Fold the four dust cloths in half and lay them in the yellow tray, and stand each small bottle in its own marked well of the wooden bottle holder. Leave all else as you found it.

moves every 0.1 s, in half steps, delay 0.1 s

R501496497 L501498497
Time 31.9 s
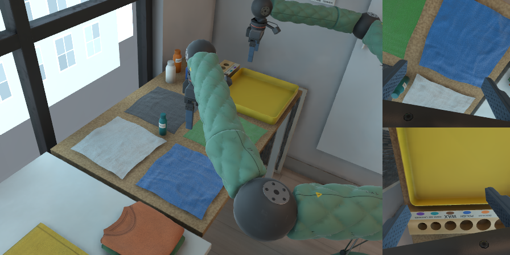C539 R579681612500600500465500406110e704644625 L513671476500600500465500406110e543632354

B502501499
B506504496
L501498497 B511508491
B516512487
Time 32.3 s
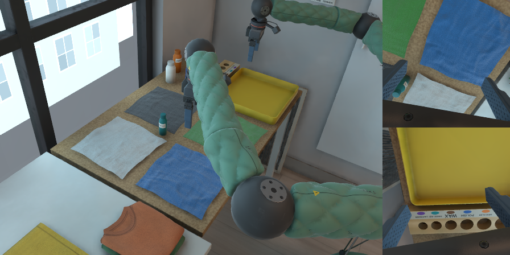C539 R579681613500600500464500407110e704644625 L511671478500600500464500407110e539632356

B521516483
B524518481
B528520478
B530522476
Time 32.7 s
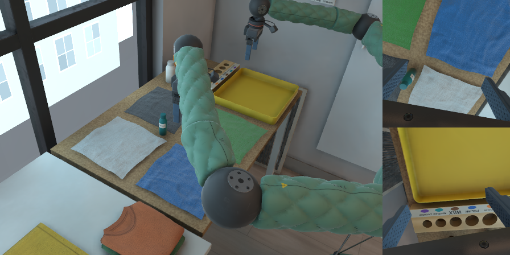C539 R577681616500600500459500409110e703644622 L502671485500600500460500409110e528632360

B530522476
R503496497 B529521477
B528521478
B527519479
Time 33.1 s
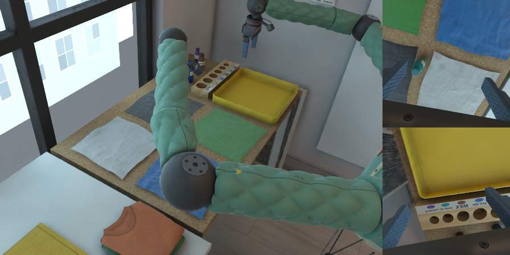C539 R576682622500600500453500412110e702644618 L491671496500600500453500412110e508632370

B523517481
B519514484
B514511488
B509506494
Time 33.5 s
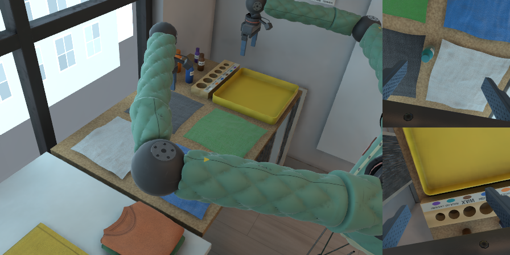C539 R575682626500600500448500415110e701644615 L484672505500600500448500414110e493632378

hold
hold
hold
hold
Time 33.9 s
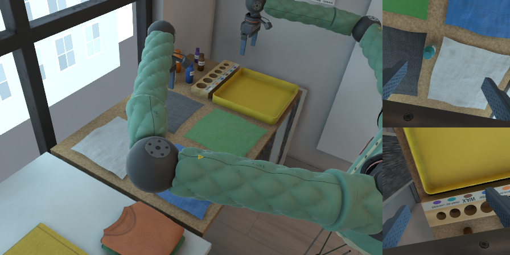C539 R575681626500600500448500415110e701644615 L483671506500600500448500415110e489632380

hold
E502502
E511515
L503496497 E522530
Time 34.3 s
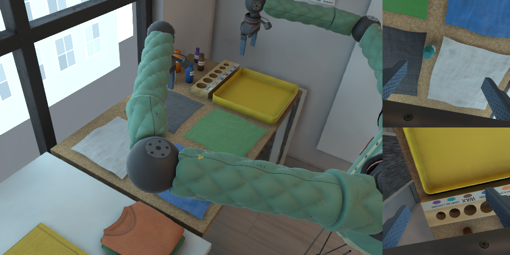C539 R575682626500600500448500415110e700644615 L483671506500600500448500415110e489632380

E525535
E518525
hold
hold
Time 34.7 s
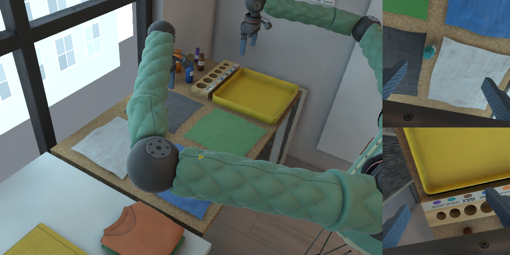C539 R575681626500600500448500415110e700644615 L483671506500600500448500415110e489632380

hold
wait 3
R501496494500498500460 L503498497500502500460
R501498489500496500460 L506500498500504500460
R499500480500492500460 L510504497500508500460
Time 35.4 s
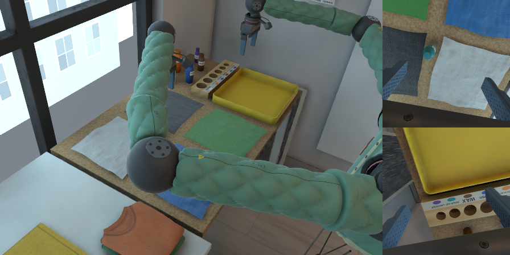C539 R575682626500600500448500414096e700644615 L483671506500600499447500415108e489632380

R497502474500488500460 L516506494500512500460
R495504465500484500477 L522510495500518500468
R495504457500480500500 L525512495500522500500
R495506450500478500500 L529514494500524500500
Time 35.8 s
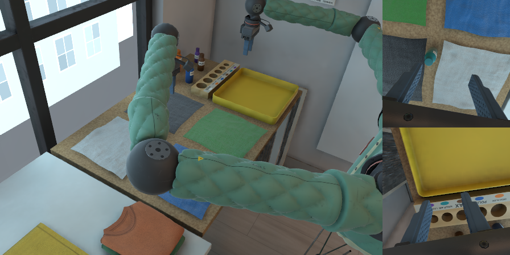C539 R574683621500600500456500410044e700644615 L486673505500600499439499420060e489633380

R493508448500476500500 L532516494502526499500
R493508448500474500500 L532516494502526499500
R494508445500474500500e478502502 L533518496500528500500
R492508447500474500500e478500502 L533518496500528500500
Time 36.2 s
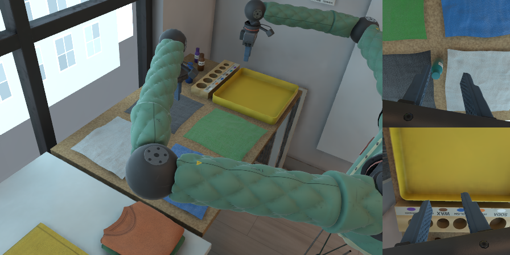C539 R573685610500600500473500404044e698645615 L493677505500600500425500434044e489636379

R492508447500474500500e476502502 L533516496500526500500
R494510445500476500500e476506502 L532516494500526500500
R492508447500476500500e476504502 L532516494500526500500
R492508447500474500500e473502502 L532518494500528500500e499510508
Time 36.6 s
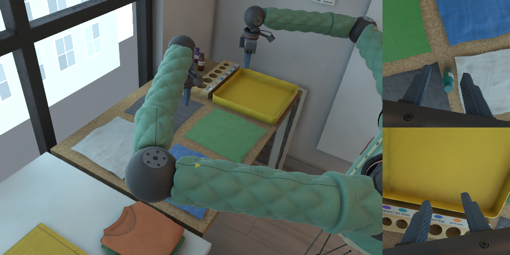C539 R571688599500600500492500400044e696645615 L500682504500600500413500450044e488639379

R493508448500474500500 L532518494502528499500
R494508445500474500500 L533516496502526499500
R494508445500476500500 L532518494500526500500
R493508448500476500500 L532516494500526500500
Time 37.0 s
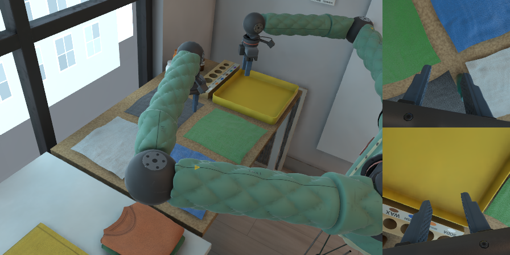C539 R569691588500600500512500401044e692645615 L507686504500600500405500470044e488640379

R493508448500474500500 L532516494500526500500
R494508445498474501500 L532516494500528500500
R494510445498474501500e466504500 L533518496500528500500
R493510448500476500500e466500500 L533518496500526500500
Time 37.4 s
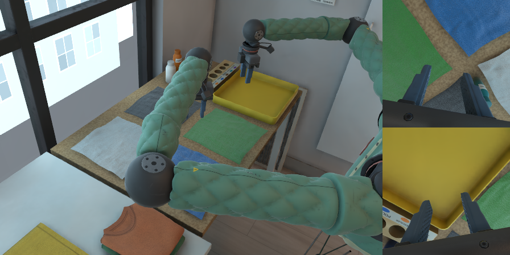C539 R568693576500600500531500405044e688646616 L514691503500600500400500490044e488643380

R493508448500476500500e466502500 L533518496500526500500
R494508445500474500500e463506499 L532518494500528500500
R492508447500474500500e460508499 L532514494502526499500
R492508447500474500500e456506497 L533516493502526499500
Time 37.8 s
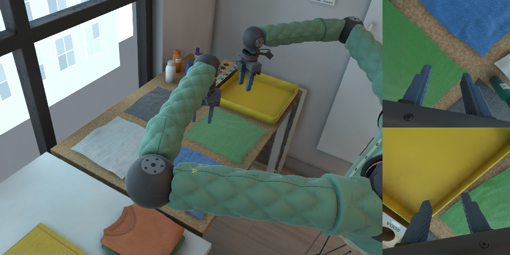C539 R566696565500600500549500413044e682646616 L521695503500600500401500511044e488646381

R492508447500476500500e459504498 L532518494500526500500
R492510447500476500500 L532518494500528500500
R493512448500474500500 L530520496500528500500
R494514453500474500500 L527522495500526500500
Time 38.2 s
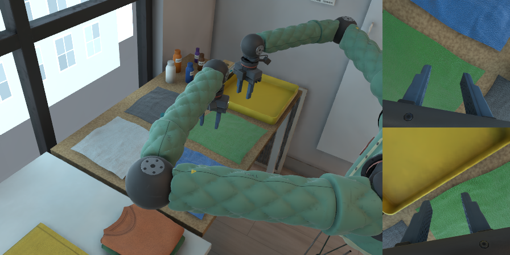C539 R564699554500600500564500424044e674647615 L528700502500600500405500531044e488648382

R496522461500476500500 L525526495500526500500
R497534471500482500500 L517534496500520500500
R499546480500486500500 L512544498500514500500
R500552490500490500500 L506546498500510500500e499524506
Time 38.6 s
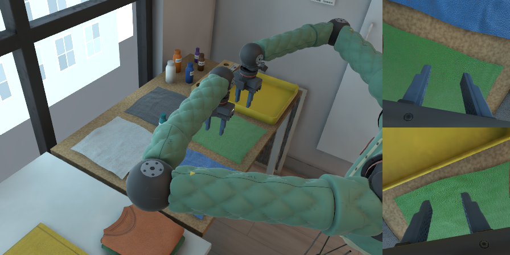C539 R563704546500600500577500436044e668649615 L533706501500600500412500548044e488652384

R501550494500492500500e493520501 L503542497500510500500
R500542497500492500500 L503536497500508500500
R500530497500494500500 L500528497502506499500
R502522499500496500500 L500518497
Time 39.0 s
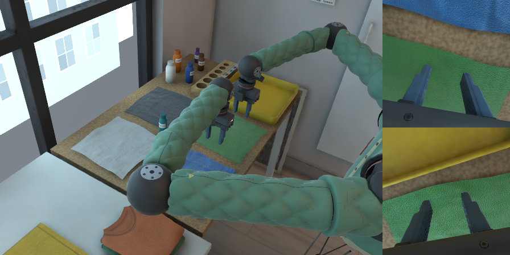C539 R563716545500600500581500442044e667653615 L533716502500600499416500555044e488656385

R500512497 L500508497501502502500
L502502499
L502500499
hold
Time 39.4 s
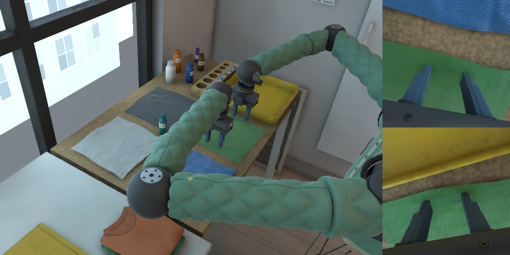C539 R563719545500600500582500443044e667655614 L533719502500600500417499556044e488658384

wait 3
R502496496 L502496496
R502494496 L502494496
hold
L500496497
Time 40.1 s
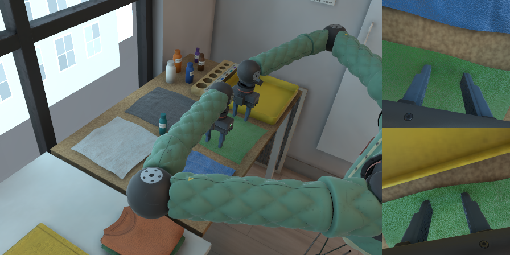C539 R563719544500600500582500443044e667655614 L533719501500600500417499556044e488658384

hold
hold
R500500497 L499500498
R499504498 L500506500499500498500
R497506500 L500508500
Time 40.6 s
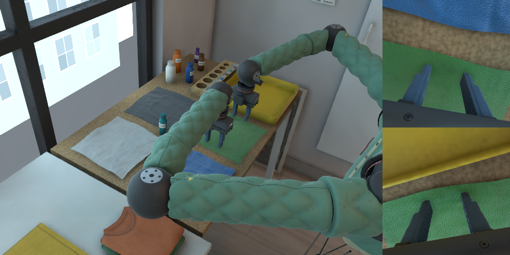C539 R563719544500600500582500443044e667655615 L533719501500600500417500556044e488658384

R499504498 L499506498
R500502497 L499502498
R500502497 L500502497
R500502497 L502502499
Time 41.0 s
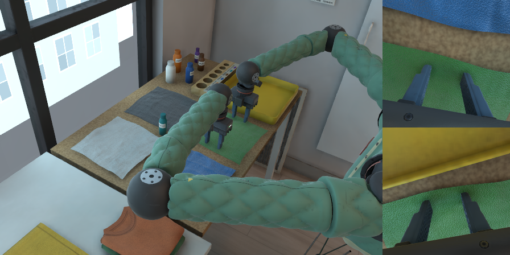C539 R563721545500600500582500443044e667656614 L533721502500600500417501556044e488659384

R500502497 L502502499
R500502497 L500502497
R500502497 L500504497
R500502497 L500504497
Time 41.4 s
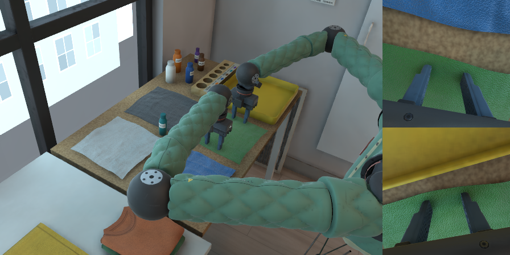C539 R563722545500600500582500443044e667657614 L533722502500600500417500556044e488660384

R502502499 L502502499
R502502499 L502504499
R502504499
hold
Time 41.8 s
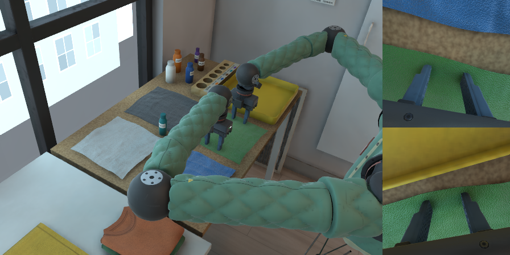C539 R563723544500600500582500443044e667657614 L533723502500600500417500556044e488660384

L500502497
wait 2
R502502499500500500492 L502502499500500500492
hold
L500502497500500497492
R502502499500500500492
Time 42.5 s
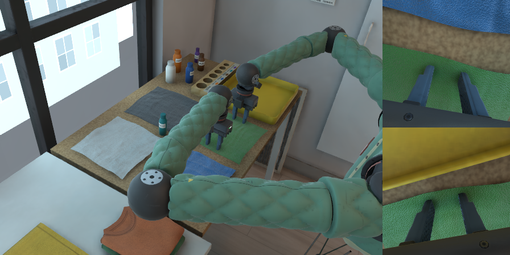C539 R563723545500600500582500443037e667657614 L533723502500600500417500556032e488660385

L502502496500500500492
R502502496500500500492
L503502497500500500492
R502502499502500499492
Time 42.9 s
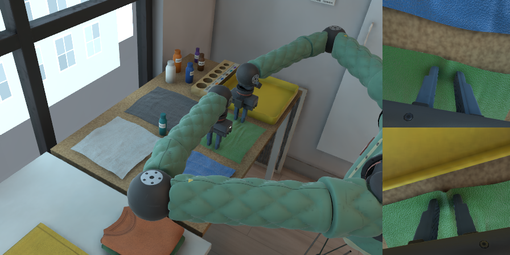C539 R563723545500600500582500443022e667657614 L533723502500600500417500556017e488660384

L502502496499500498493
R500502497500500500494
L500502497500500500496
R502502496500500500497
